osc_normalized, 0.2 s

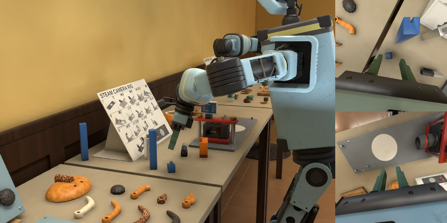R 367 -220 1060, 0 1 -100, -1 100 1, 27. L 387 361 953, 28 14 -95, 29 -96 -6, 48. Base. Camera -127 1586 1376, 39 -89 -22, -92 -39 -2

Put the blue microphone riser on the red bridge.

[0.000, 0.000, 0.000, 0.000, 0.000, 0.000, 0.50, 0.017, 0.027, -0.041, -0.047, -0.060, 0.257, 0.13, 0.000, 0.000, 0.000]
